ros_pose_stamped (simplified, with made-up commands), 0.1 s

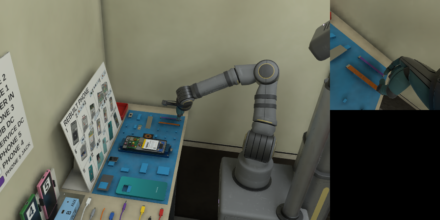R 377 -251 30, 13 3 -99, -6 -100 -4, 6, tips 14 26 91, 15 53 92, 5 36 62. Base. Camera 265 979 928, 12 -81 -57, -99 -16 3
pose: {position: {x: 0.3774, y: -0.2513, z: 0.0302}, orientation: {x: -0.997, y: 0.030, z: -0.063, w: 0.017}}
gripper: {position: 0.0059}
thumb: {thumb_x: 0.0144, thumb_y: 0.0260, thumb_z: 0.0907}
index: {index_x: 0.0147, index_y: 0.0529, index_z: 0.0919}
middle: {middle_x: 0.0055, middle_y: 0.0361, middle_z: 0.0621}
base: {forward: 0.0000, left: 0.0000, turn_left: 0.000}

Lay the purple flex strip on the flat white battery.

pose: {position: {x: 0.3692, y: -0.2717, z: 0.0225}, orientation: {x: -0.997, y: 0.036, z: -0.061, w: 0.010}}
gripper: {position: 0.0058}
thumb: {thumb_x: 0.0144, thumb_y: 0.0261, thumb_z: 0.0907}
index: {index_x: 0.0146, index_y: 0.0527, index_z: 0.0918}
middle: {middle_x: 0.0054, middle_y: 0.0363, middle_z: 0.0623}
